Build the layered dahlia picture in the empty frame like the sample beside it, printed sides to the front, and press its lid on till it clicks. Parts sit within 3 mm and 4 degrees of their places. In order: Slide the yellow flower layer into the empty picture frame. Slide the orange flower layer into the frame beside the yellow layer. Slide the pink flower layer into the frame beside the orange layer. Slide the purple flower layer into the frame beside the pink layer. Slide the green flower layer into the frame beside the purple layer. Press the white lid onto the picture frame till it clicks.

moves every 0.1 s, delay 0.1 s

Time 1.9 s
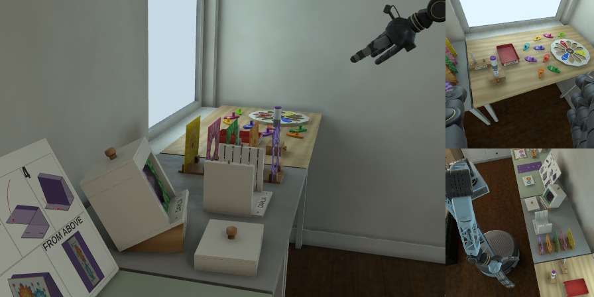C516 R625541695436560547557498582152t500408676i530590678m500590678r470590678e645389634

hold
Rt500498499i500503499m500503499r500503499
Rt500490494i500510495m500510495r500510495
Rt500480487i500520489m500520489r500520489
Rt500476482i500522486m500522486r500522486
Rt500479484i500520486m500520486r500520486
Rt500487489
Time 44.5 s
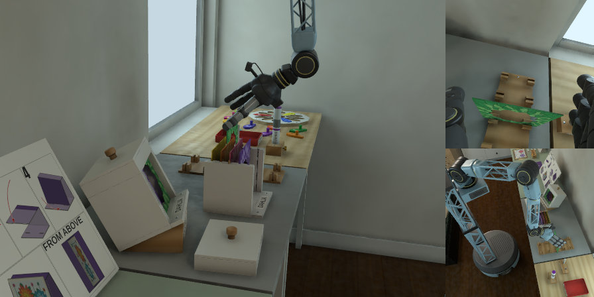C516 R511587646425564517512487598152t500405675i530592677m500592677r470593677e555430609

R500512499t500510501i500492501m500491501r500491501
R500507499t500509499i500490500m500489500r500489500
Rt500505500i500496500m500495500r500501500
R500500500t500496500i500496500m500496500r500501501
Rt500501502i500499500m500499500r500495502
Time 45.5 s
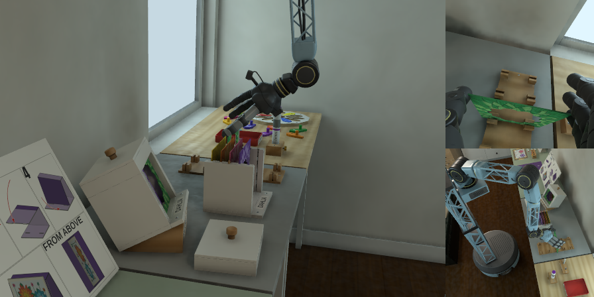C516 R512592645424562518512487598137t500416677i530577680m500576680r470588677e556436611

R499483500m500497500r500481505e499484496
R500475499t500512502i500498500e499476494
R501467497r500480505e500468493
R501459495e502460491
R501455491e504455489
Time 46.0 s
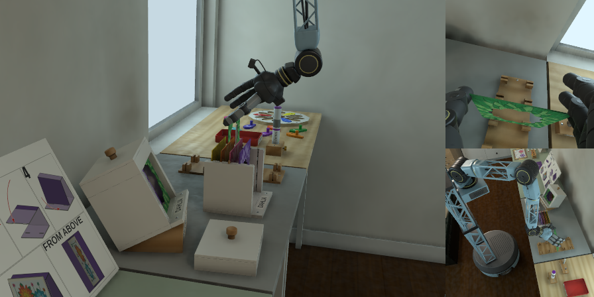C516 R512581645423561518513487598131t500417677i530572681m500571680r470588676e556426609

R502454485e504454486
R504456478e503456483
R505461471e502461481
R505468464e501466480
R506475458e498474479
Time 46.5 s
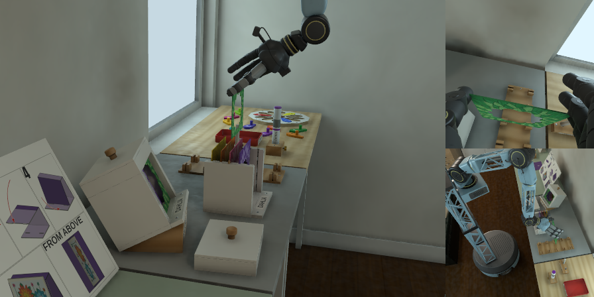C516 R514557635423561518513487598131t500417677i530572680m500571680r470588676e557401600

R507483453e494483479
R508490450e491490480
R508495449e488496481
R508498448t500511503r500479505e486501481
R508501448e485506482
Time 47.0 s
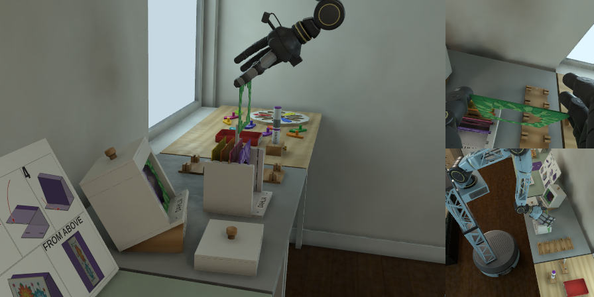C516 R518549612423561518513487598131t500417677i530572680m500571680r470588676e554392588

R508505450e483511483
R507509456e482517485
R505511463e484520489
R505513472e486521492
R503513480e488520495
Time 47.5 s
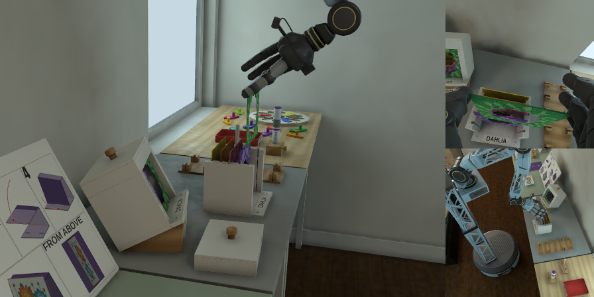C516 R523552584423561518513486598132t500416677i530572680m500571680r470588676e544398579

R502511489e493518499
R500508495e496512500
R500505499e498507500
R500501500
hold
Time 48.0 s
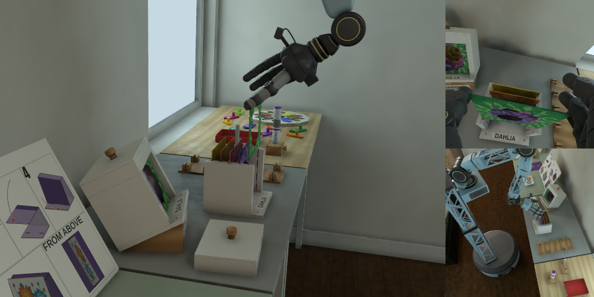C516 R524557578423561518513487598132t500416677i530572680m500571680r470588676e540405578

hold
R500500500500500501500r500479505
R501502500500499502500
R501504499500498502500
R501505499
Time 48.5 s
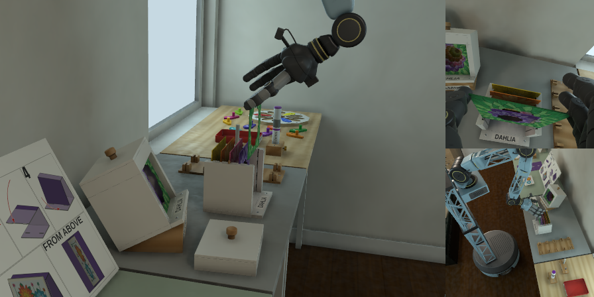C516 R524557578422561518513487598132t500416677i530572680m500571680r470587676e540407579

R501505500
R500505500
R500505500
R501505500
R501505500t500511503r500478506
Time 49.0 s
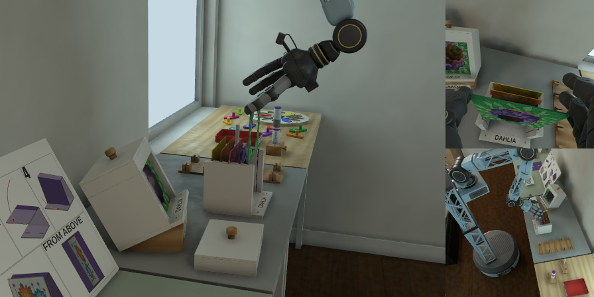C516 R524560578421559517511487599132t500416677i530572680m500571680r470587676e539411580

hold
hold
hold
R500509500
R500519500
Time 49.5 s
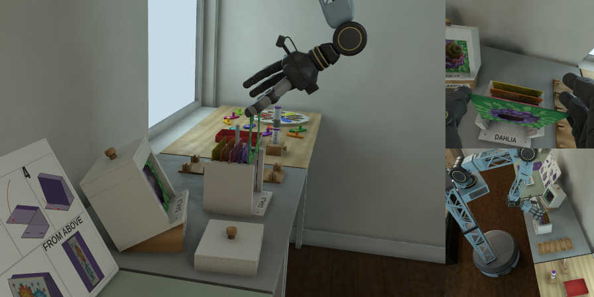C516 R525561578421560517511487599133t500415677i530572680m500571680r470587677e539412580

R499529500
R500536500e492540503
R501539500e492542502
R500539500e494541502
R500534500
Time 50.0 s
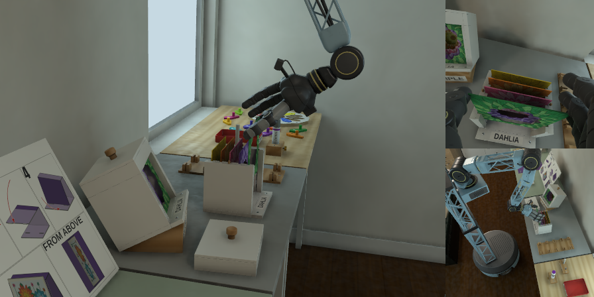C516 R525578578421559517511487599133t500415677i530572680m500571680r470587677e536430582

R501528499
R500519500
R500512500
R500506500
hold
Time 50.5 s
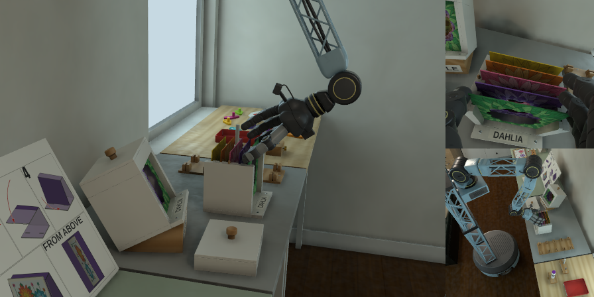C516 R525591578421559517512487598133t500415677i530572680m500571680r470587677e535444583

hold
Rt500511502i500503499r500485505
Rt500506502i500514497m500505500r500498501
Rt500498501i500536488m500508500r500515495
Rt500494500i500539485m500512499r500526489
Ri500534483r500533482
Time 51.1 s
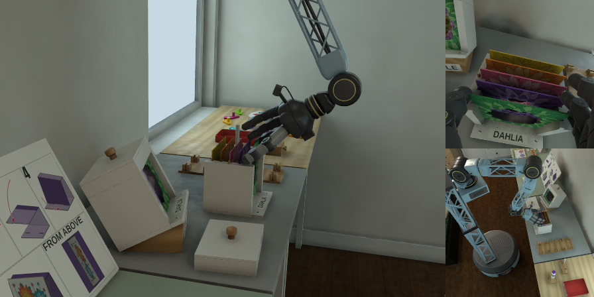C516 R525591578421559517512487598135t500416676i530579679m500574680r470589677e535445583

Ri500519488m500508499r500523485
Rt500497500i500511492m500508499r500513490
Rt500497499i500507494r500506495
Ri500505496
R500495500
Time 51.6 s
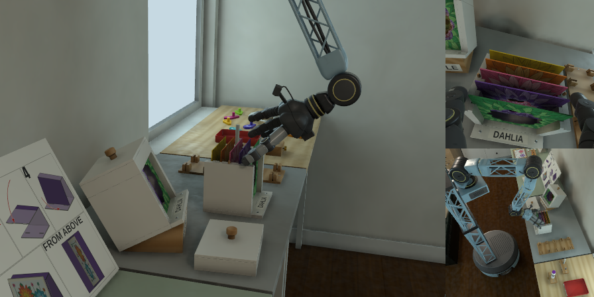C516 R525592578421559517511487599152t500409676i530621660m500589679r470623659e535445583

R500487500499499500500t500499500
R500478496498498499500
R499472490498497499500
R497475481498497499500t500505500m500497500e498474489
R495486472498497499500t500508500m500493500e493486482
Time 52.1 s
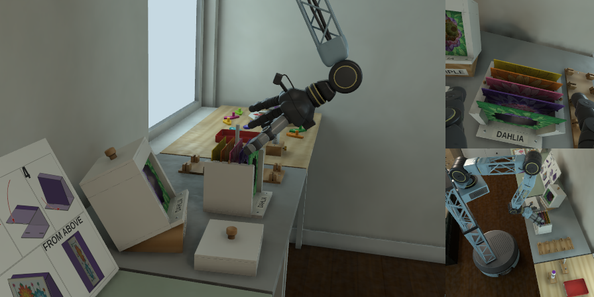C516 R525583576422561514509489599152t500407676i530625657m500590678r470625657e535435583

R494496466498497500500t500511500m500490500
R494499464498497500500t500511499m500490499
R494500465498498499500t500510499m500490499
R494500464498497499500t500508499m500490499
R494500464498497499500t500506500m500490500
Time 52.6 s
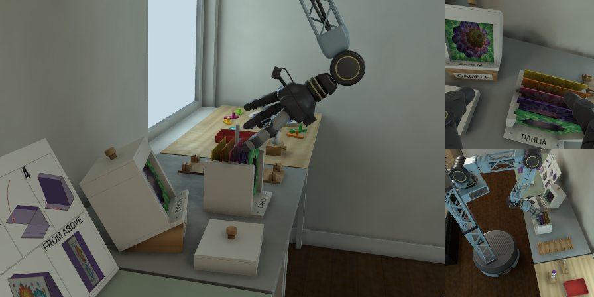C516 R522579560422562508504492600136t500420676i530625657m500578678r470625657e531431573

R494500464497497500500t500506500m500489500e491500480
R495499465497497500500t500506500m500489500e492501480
R495500465498497499500t500507500m500488500
R494501465498497499500t500508500m500488500
R494503465498497499500t500508500m500488500
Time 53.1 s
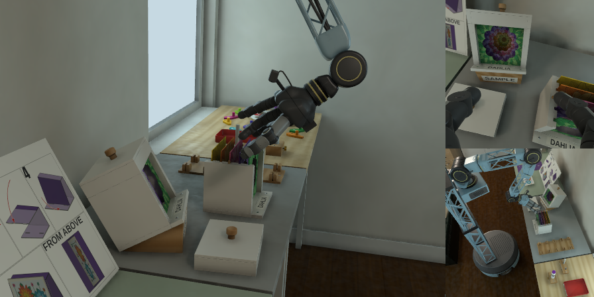C516 R520579541422563501499496600110t500429676i530625657m500562678r470625657e527432563

R495506465498497499500t500509500m500488500
R495509467498498500500t500509500m500488500
R495513470499498500500t500509500m500488500
R495517472499499500500t500509500m500488500
R497521476t500509500m500488500
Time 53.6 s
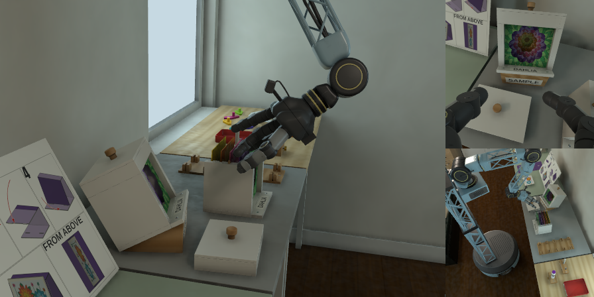C516 R517583522423564496494500600082t500440676i530625657m500545678r470625657e524437553

R498524480t500509500m500495500e495526484
R498527485t500510500m500495500
R498528488t500511500m500497500
R499530492t500512500
R499530494t500512500m500498500
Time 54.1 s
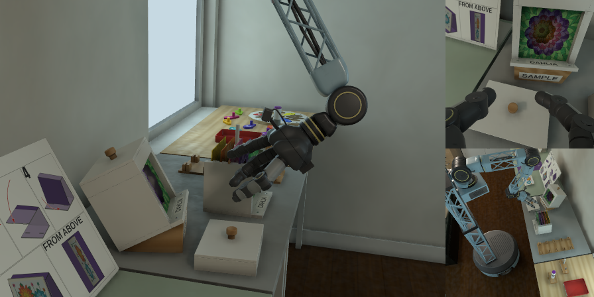C516 R515597510423564495494500600056t500454676i530625657m500533678r470625657e522452546

R500528496t500501500m500498500
R500524498t500505499i500497503m500490498r500498502
R500516500t500503500i500500501m500499500r500499500e500512495
R500507501t500506500m500501501e499503496
Rt500501500i500501499m500502501r500501499e500501499
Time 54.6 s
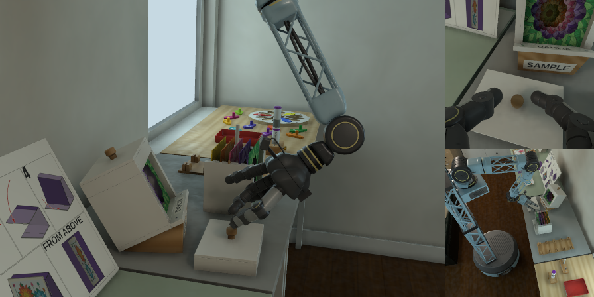C516 R515611508423564495494500600040t500463676i530624658m500526677r470623658e522465543

Rt500503500m500503501r500505496
Rm500502500r500505496
R499503499i500502498
R498508498
R497512498
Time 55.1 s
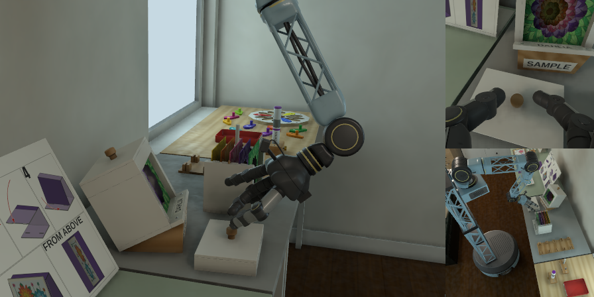C516 R515612508423564495494500600040t500467676i530623659m500530678r470624657e522465543

R498513499i500503497
R498512499t500504500i500502498m500496500
R500511500t500507500m500492500
R500508500t500510500m500489500
R500504500t500511500m500489500
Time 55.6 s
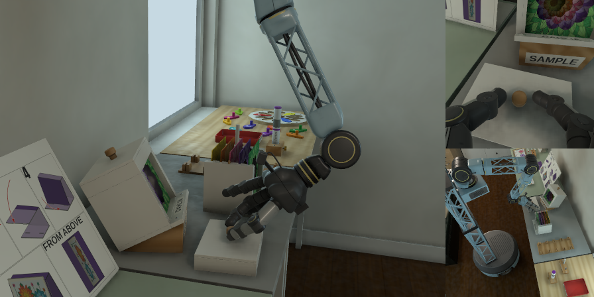C516 R514619507423564495494500600035t500469676i530622659m500528678r470623658e523471542

Rt500505499i500502498m500492498r500500499
Rt500501500i500503497m500499500r500501499
Rt500505498i500502498m500491497r500501499
Rt500513495i500499501m500480492r500499501
Rt500520492i500495504m500471486r500495504
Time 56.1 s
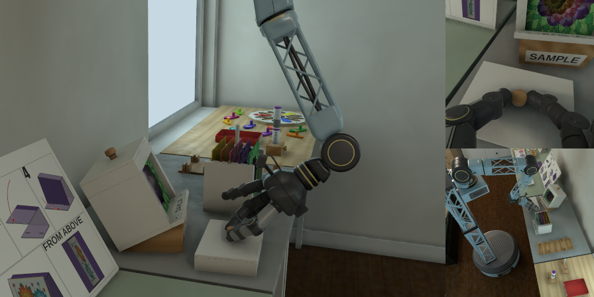C516 R513620507423564495494500600019t500477676i530621661m500519678r470621660e523472542

R500494500i500493506m500472487r500492506
R500484500i500492506r500491507
R500471500501501499500i500492506r500492506
R500459500i500493505r500492505
R500451501501501500500r500496503e496454503
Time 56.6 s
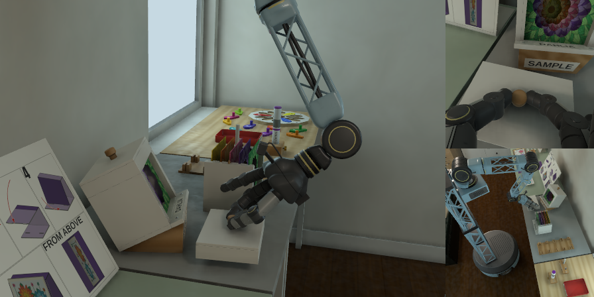C516 R514613507424565496494500600016t500478675i530612667m500518678r470612667e522466542

R500449503e497450502
R500450508501501500500r500497502
R500452515r500499500
R500456524501501500500
R501462532501502500500
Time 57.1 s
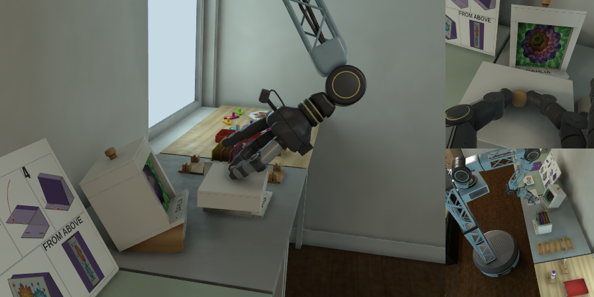C516 R514584512424565498496498600016t500478675i530608670m500518678r470603673e522439546

R501470539
R501479545
R502487549501501501500e513481530
R503493550e512486528
R502497550501501500500
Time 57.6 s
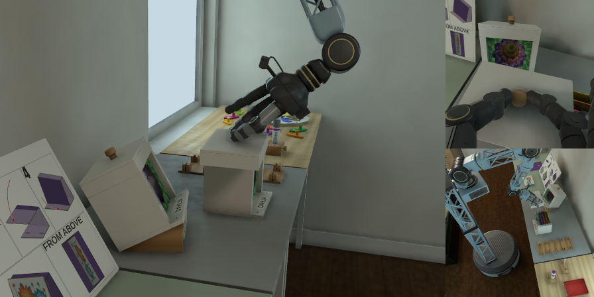C516 R514571533424565501498497600016t500478675i530608670m500518678r470602674e529420561

R501499551501502500500
R502500551501502500500
R503500551
R503499551501501499500
R502499551501501499500e515491521
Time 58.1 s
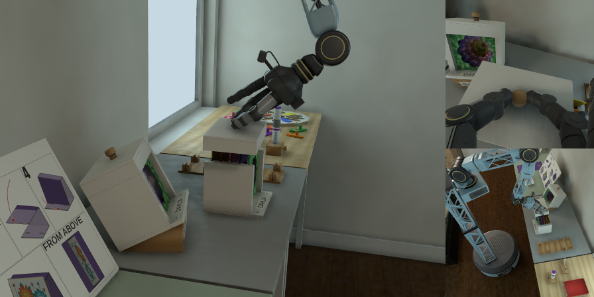C516 R515571564424565503500495600016t500478675i530608670m500518678r470602674e537416578

R502502543501501500500e512497518
R502507528501501500500
R501509515
R500508506
R500505501
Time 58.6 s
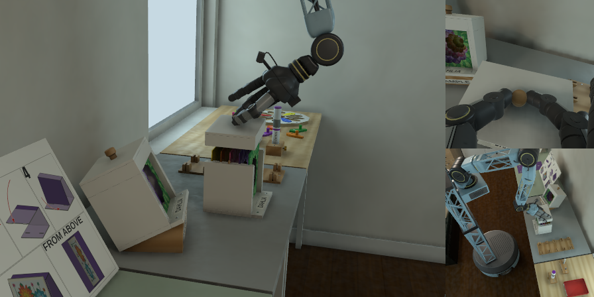C516 R515574581424565505501494600016t500478675i530608670m500518678r470602674e542415588

hold
hold
hold
R500501499
R500503499502501499500
R500505500
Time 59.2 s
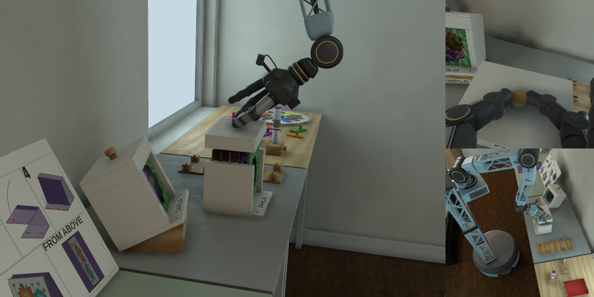C516 R515575581425565506502494600016t500478675i530608670m500518678r470602674e542417588

R500505499501501500500
R500505500
R500505501
R501504503
R501504503
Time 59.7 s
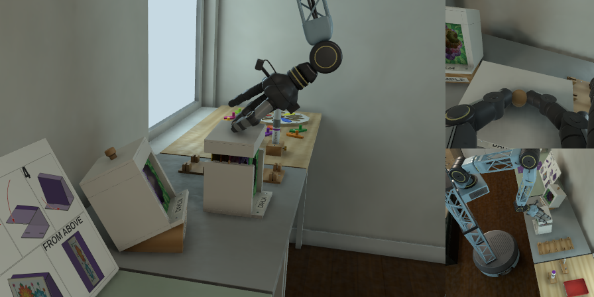C516 R515578581425566507503492600016t500478675i530608670m500518678r470602674e541420587

R501504502
R500505501
R500505501499500500500
R501505501497500500500
R501505501495500501500
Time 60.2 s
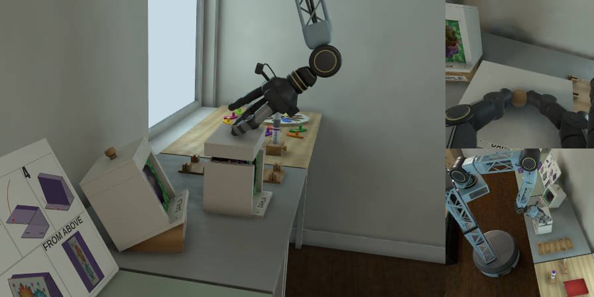C516 R515581582425566507503493600016t500478675i530608670m500518678r470602674e541423589

R501505501496500501500
R501505501498500501500
R500505500
R500505500
R500505500
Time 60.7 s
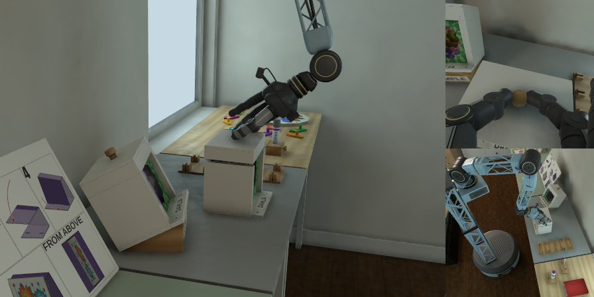C516 R516583582424565503503498600016t500478675i530608670m500518678r470602674e543426593

R500504500
hold
hold
R500504500
R500507500
R500510500
